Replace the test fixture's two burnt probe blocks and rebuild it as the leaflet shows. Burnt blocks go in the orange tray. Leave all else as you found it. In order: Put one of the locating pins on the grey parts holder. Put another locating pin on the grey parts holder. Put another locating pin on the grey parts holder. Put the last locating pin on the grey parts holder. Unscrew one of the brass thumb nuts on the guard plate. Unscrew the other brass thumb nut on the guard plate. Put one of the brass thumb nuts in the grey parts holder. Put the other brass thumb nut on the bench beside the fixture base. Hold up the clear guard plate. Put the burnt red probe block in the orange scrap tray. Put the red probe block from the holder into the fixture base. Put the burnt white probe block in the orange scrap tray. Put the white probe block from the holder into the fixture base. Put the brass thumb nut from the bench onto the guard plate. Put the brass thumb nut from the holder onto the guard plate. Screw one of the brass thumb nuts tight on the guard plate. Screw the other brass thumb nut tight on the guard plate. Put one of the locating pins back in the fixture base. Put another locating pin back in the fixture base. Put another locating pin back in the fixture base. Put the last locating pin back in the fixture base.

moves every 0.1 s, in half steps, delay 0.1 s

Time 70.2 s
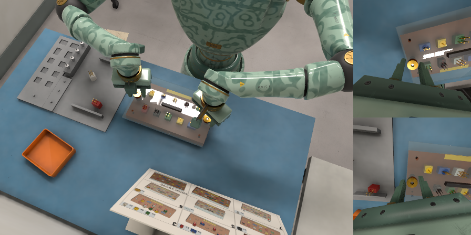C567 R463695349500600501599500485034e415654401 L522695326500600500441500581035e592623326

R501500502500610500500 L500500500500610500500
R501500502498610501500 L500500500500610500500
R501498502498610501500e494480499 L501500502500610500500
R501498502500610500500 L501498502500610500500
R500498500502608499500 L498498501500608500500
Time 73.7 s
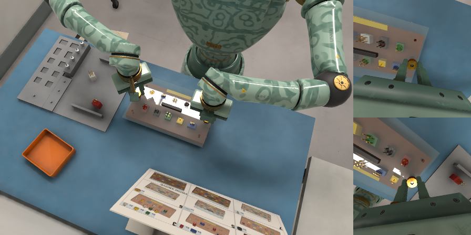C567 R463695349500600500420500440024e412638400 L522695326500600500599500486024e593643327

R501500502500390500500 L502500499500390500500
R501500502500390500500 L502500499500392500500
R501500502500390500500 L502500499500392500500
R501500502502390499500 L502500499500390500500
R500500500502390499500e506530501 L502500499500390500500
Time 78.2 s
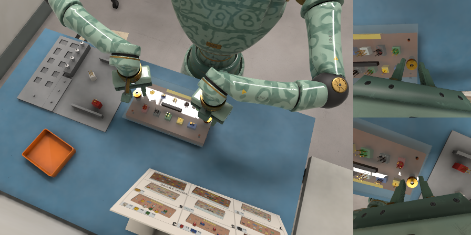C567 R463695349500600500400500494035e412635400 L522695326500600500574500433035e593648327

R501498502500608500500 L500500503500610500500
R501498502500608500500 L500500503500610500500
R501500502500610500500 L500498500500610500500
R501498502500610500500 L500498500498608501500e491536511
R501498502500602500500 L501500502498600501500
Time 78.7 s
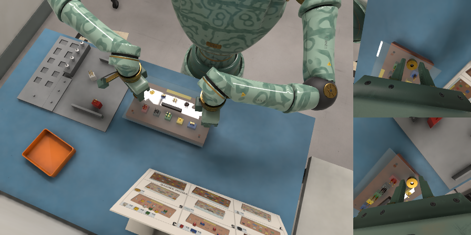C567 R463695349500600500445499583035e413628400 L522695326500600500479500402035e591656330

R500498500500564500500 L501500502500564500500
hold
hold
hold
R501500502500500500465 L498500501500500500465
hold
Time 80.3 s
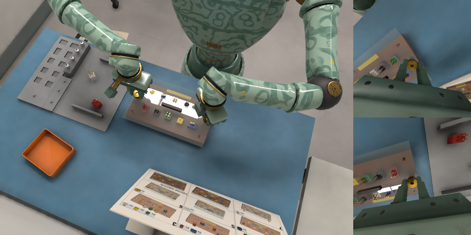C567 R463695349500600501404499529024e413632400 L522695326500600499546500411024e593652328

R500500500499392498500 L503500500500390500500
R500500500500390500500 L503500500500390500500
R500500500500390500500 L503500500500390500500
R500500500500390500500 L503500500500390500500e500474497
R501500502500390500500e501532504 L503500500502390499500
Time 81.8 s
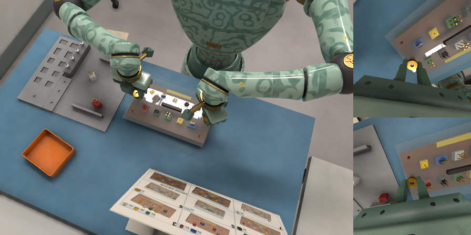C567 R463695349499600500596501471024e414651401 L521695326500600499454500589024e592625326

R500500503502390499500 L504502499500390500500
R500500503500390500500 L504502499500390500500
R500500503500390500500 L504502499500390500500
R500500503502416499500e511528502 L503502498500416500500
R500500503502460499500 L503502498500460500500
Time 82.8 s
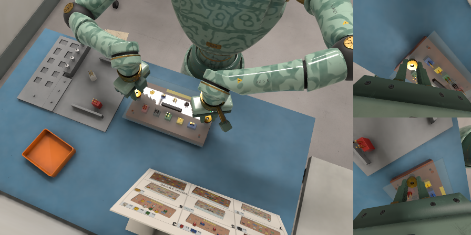C567 R463695349500600500559500581024e418661402 L521695326500600500401500486030e589614328

L500500500500502500500
R500500500500510500500 L500500500500510500500
R500500500500548500500 L500498503500548500500
R500500500500588500500 L500498503500588500500
R500498500500606500500 L500498500500606500500
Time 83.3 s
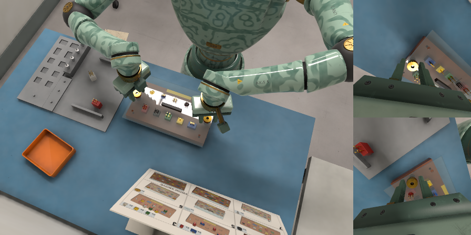C567 R463695349500600500571500570035e417660402 L522695326500600500400500502035e589616328

R501498502500610500500 L500500500500610500500
R501498502500610500500 L501500502500610500500
R501498502500608500500e494476499 L501500502500608500500
R500498500500610500500 L498500501500610500500
R500498500500610500500 L498500501499610498500
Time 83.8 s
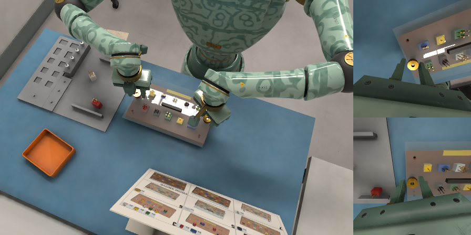C567 R463695349500600500597500475035e414652401 L522695326500600500450500586035e592625326

R500498500500608500500 L501500502499610498500
R501498502500610500500 L501498502500610500500
R501500502500610500500 L501498502500608500500
R501500502500608500500 L500500500500608500500
R501498502500608500500 L498500501500610500500
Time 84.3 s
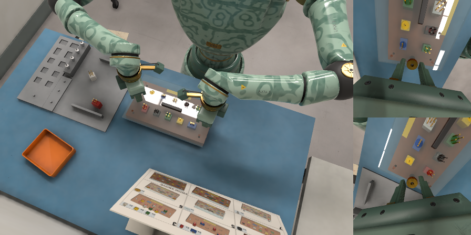C567 R463695349500600500526500404035e413644401 L522695326500600500550500587035e593634326

R500498500500610500500 L501500502500610500500
R500498500500610500500e499484498 L501500502500610500500e500538503
R501498502500610500500 L500500500498608501500
R501500502502610499500 L498500501498608501500
R500498500500610500500 L500498503500610500500
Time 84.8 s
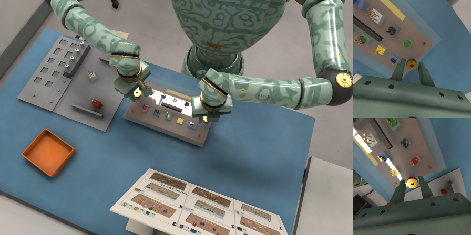C567 R463695349500600500430500429035e412639401 L522695326500600500600500500035e594643327

R498498501500608500500 L501498502500610500500
R501498502500608500500 L500500500500610500500
R501500502500610500500 L498500501498610501500
R501500502500610500500 L500498503498610501500e494538509
R501498502500610500500 L501498502500610500500
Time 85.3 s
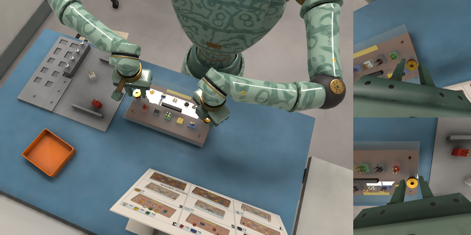C567 R463695349500600500403500525035e412632400 L522695326500600500550500413035e593651328

R501498502500602500500 L500500500500600500500
R500498500500564500500 L500500500500562500500
L501500502499522498500
hold
hold
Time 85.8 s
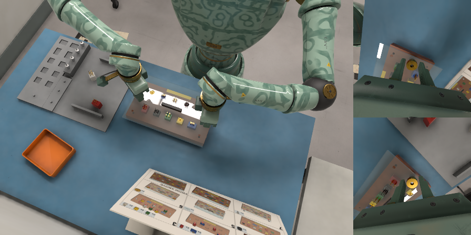C567 R463695349499600500442499582035e413628399 L522695326500600500482500402035e591657330

R501498502500500500465 L500498500500498500465
hold
hold
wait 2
R501496502 L500496500
R501494502500492500500 L500494500498492501500
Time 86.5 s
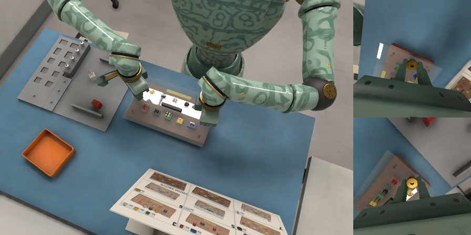C567 R463695349500600500442500582025e413628399 L522695326501600500483500402026e591657330

R501494502500454500500 L500494500498454501500
R501494502500412500500 L500494500500412500500
R501494502500392500500 L500494500500392500500e507470493
R501494502500390500500 L500494500498390501500
R501494502502392499500 L500494500498390501500
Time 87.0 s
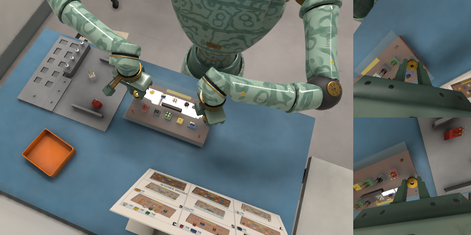C567 R463695349499600500408499539025e413631400 L522695326501600500537500407026e592652328

R501494502502390499500 L500494500500388500500
R501494502499390498500 L502494499500388500500
R500494500499390498500 L502494499498388501500
R501494502500390500500e501528502 L502494499498388501500
R501494502500390500500 L502494499500390500500
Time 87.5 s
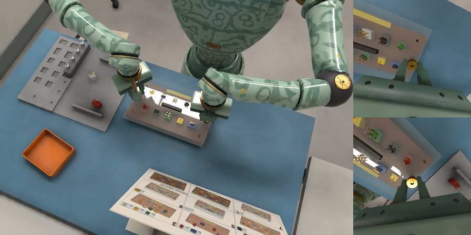C567 R463695349500600500427500432025e412639401 L522695326500600500600500495026e594641326

R501494502500390500500 L502496499500388500500
R501494502500390500500 L502496499500388500500
R501494502500390500500 L502496499499390498500e499472498
R501494502500392500500 L503496500499390498500
R501494502502390499500 L503496500500388500500
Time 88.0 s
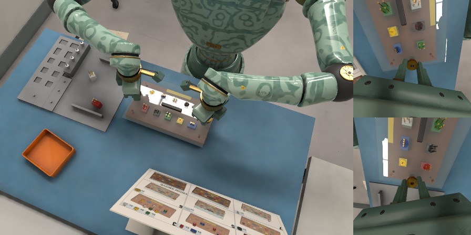C567 R463695349499600500512500401025e413644401 L521695326500600500563500578026e593635326

R501494502502390499500 L504496499500388500500
R501494502500390500500 L504496499500388500500
R501494502500390500500 L504496499499388498500
R500494503500390500500e507530503 L504496499499390498500
R500494503499392498500 L504496499500390500500
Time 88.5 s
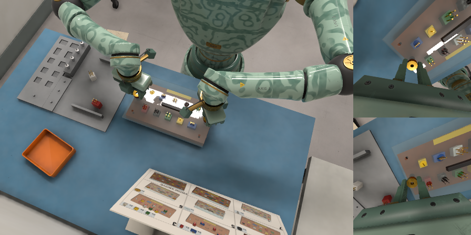C567 R463695349499600501592501461025e414650401 L521695326500600500463500593026e592626326

R501494502500390500500 L504496499500388500500
R501500502500390500500 L503498500500388500500
R500502500500390500500 L503500500500388500500
R501500502500392500500e516534501 L503500500499390498500
R501498502500392500500 L503498500500390500500
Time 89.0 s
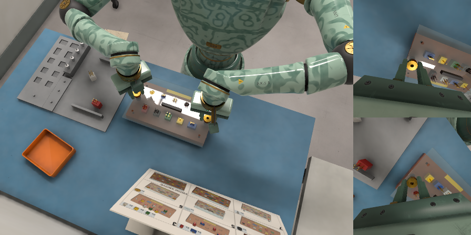C567 R463694349500600500580500560025e417658401 L521694326500600500401500515026e590616328

R500500503500398500500 L503496500500398500500
R501496502500436500500 L503494500500436500500
R501492502 L503492500
L503494500499496498500
R500498500501500502500
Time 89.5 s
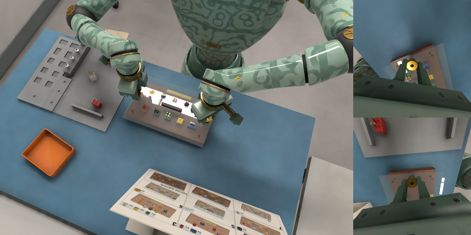C567 R463694349500600500522500598025e419663401 L521694326500600500415500447026e587609330

hold
R501498502500500500500
hold
hold
hold
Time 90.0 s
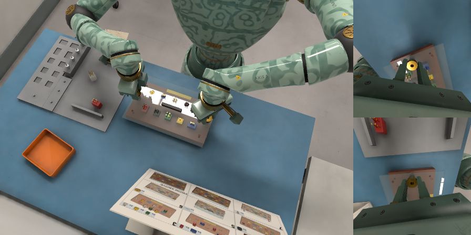C567 R463693349500600500522500598025e419663401 L521693326500600500415500447026e587609330

hold
hold
R501496502
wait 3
R493482505500504500500 L506480498
R483468510500510500500 L514464495
R463474524500520500500 L546470485
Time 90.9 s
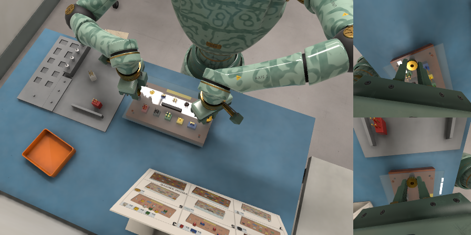C567 R462692349500600500523500597025e418662401 L522692326500600500415500447026e587608330

R443490533500530500500 L571492476
R435502536500536500500 L580514470503500500500
R437512535501534502500e471504563 L572532473
R449540529501526502500 L546554485
R467566519501518502500 L518568494
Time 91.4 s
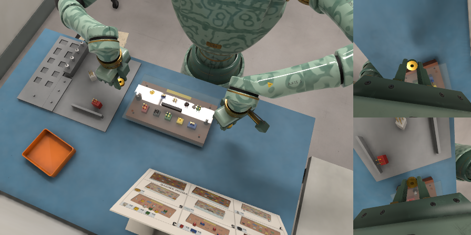C567 R448690357500600500548500588025e410658415 L538692319500600500415500447026e604609330

R483570510 L504566499
R495560503498502501500 L500552500
R501544502 L500536500
R501528502 L501524502
R501512502
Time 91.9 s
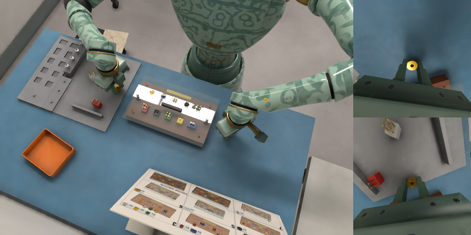C567 R443707360499600500555500583025e412669423 L541708318500600500415501447026e603619328

R500502500 L501502502
hold
hold
R501498502500500500515 L500498500500500500540
L500498500500500500540
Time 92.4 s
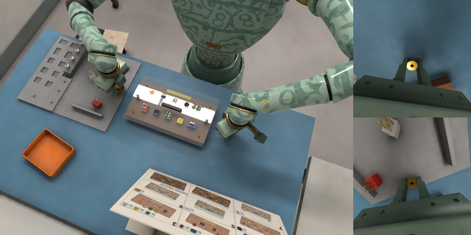C567 R443708360499600500555500583025e413670423 L541710318500600500415500447028e603620327

L500498503500500500540
L500500503500500500522
L500500500
hold
R500496500 L501494502
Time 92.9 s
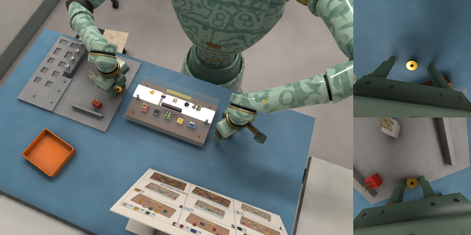C567 R444708360499600500555500583040e413670423 L541710318500600500415500447088e603620327

R500476500 L501474502
R501450502 L500450500
R501422502 L498426501500502500500
R499406498500504500500 L491412504500506500500
R486412490502524499500 L466422514500520500500
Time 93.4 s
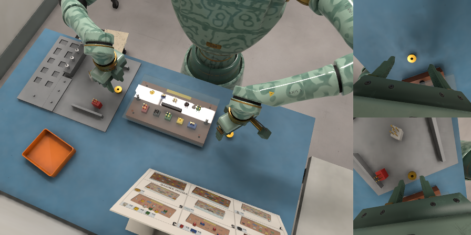C567 R443695360499600500556501583040e410663421 L540697318500600500415500448088e605613329

R473430480502546499500 L437442525500534500500
R464462474500560497500 L417470532500544500500
R463492472499562498500 L408490536500550500500
R477512482500542500500 L405500539500552500500
R490520493500518500500 L405500539500554500500
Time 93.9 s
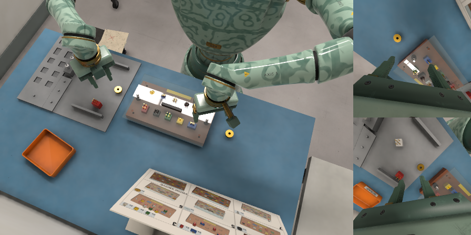C567 R436684354500600500587500550040e406650417 L521687326500600500401500483088e591608330

R497514500498506501500 L405498539500554500500
L406500537500552503500
L418504534500544503500
L433506526498536501500
L459514515498522501500
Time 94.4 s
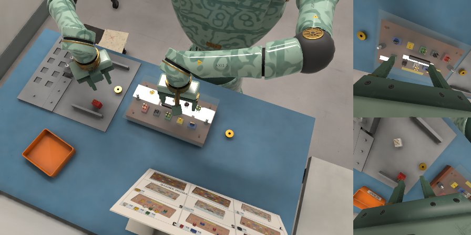C567 R435687354500600500589500546040e407651418 L496687336501600500404500529088e568614333

L483520507501510502500
L498514501
hold
L500500500498500501500
L500498500
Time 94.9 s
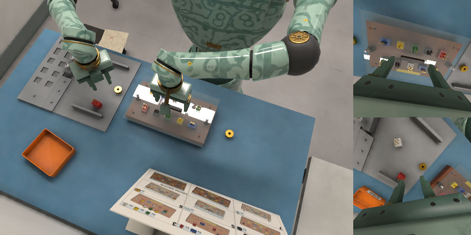C567 R435687354500600500589500546040e407651418 L493690337500600500407500537088e562618334

hold
hold
hold
L500514500
L500528500
L500528500
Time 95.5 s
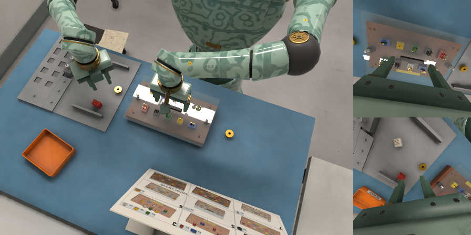C567 R435687354500600500589500546040e407651418 L493691337500600500407500537088e562619334

L500522500
hold
L501502502
hold
hold
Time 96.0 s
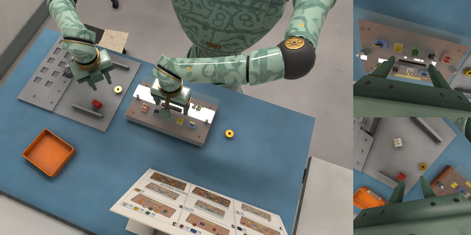C567 R435687354500600500589500546040e407651418 L493696337500600500407500537088e562622333

L501500502500500500460
L501500502500500500460
L500498500500500500460
L500498500500500500490
L501490502500500500490
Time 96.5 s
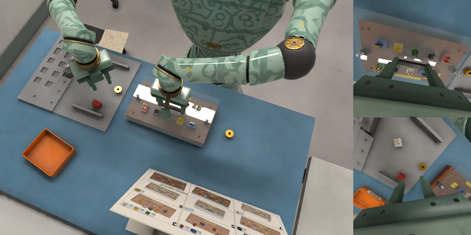C567 R435687354500600500589500546040e407651418 L493696337500600500407500537069e562622333

L501474502500500500490
L502460499
L504452499
R513498498499496498500 L525454494
R537498493498490497500 L559462483
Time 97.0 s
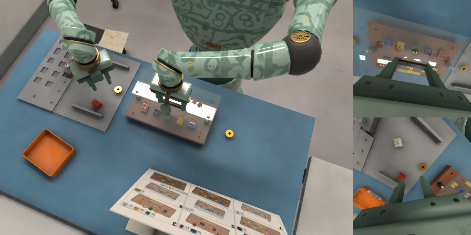C567 R435687353500600500589500546040e407651418 L493688337500600500407500537069e563618334

R563498489498482497500e517518468 L586474473
R586498486495476496500 L600488471
R597500485494472495500 L604496470
R599498484493470493500 L606498469
R602498484494468492500 L607498468
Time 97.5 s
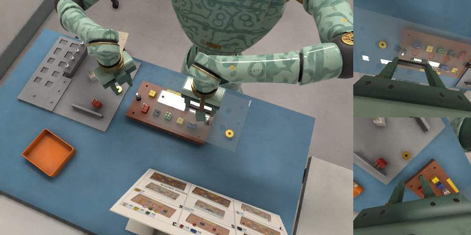C567 R456687349504600496577499564040e412655408 L518684329499600500407499537069e585613329

R603498483494470492500 L606498469
R603498483493470493500 L606498469
R602498484493470493500e558528447 L606498469
R602498484494470492500 L606498469
R600500485494470492500 L606498469
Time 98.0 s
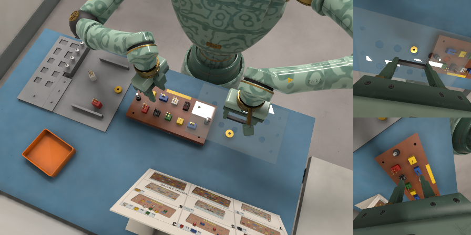C567 R484686344513599493555499583040e424660393 L546684320499600500407499537069e614615330

R591502487493474493500 L600498471
R578508489494478495500 L587498474
R556516492497484495500 L568498478
R528522497498492497500 L548498485
R506520501 L527498493
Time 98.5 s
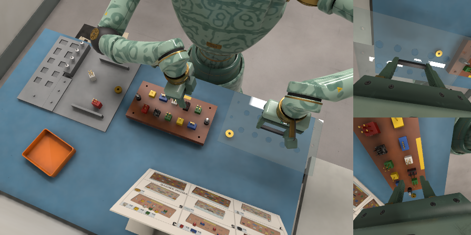C567 R504689340519598492537500593040e440667383 L569684313499600501407499537069e634618339

Re507516507 L510496497
hold
hold
hold
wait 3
L500498503
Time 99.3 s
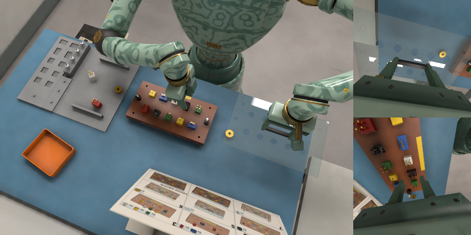C567 R504691340519598492537501593040e442670384 L571684312500600500407500537069e637619340

hold
L498496501
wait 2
R501514502
R502528503
R502534503
R501536502
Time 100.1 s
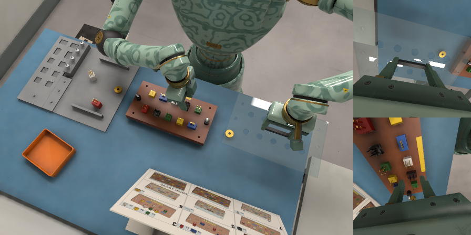C567 R505694341519598492537501593040e443673385 L571684312500600500407500537069e637619340

R501530502
R500518503
R498508501
hold
hold
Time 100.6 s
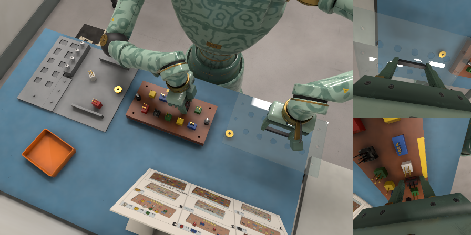C567 R505701341519598492537501593040e444678388 L571684312500600500407500537069e637619340

hold
R501498502500500500460
hold
hold
hold
R501490502
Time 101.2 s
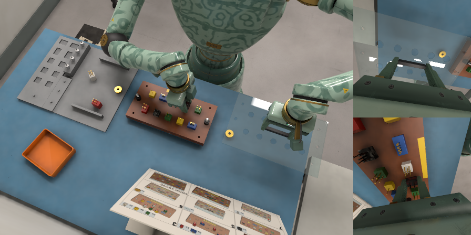C567 R505701341519598492537501593027e444678388 L571684312500600500407500537069e637619340

R501472502
R492450499500502500500
R479432495500510500500
R455438488500522500500e463450492
R423462479500534500500
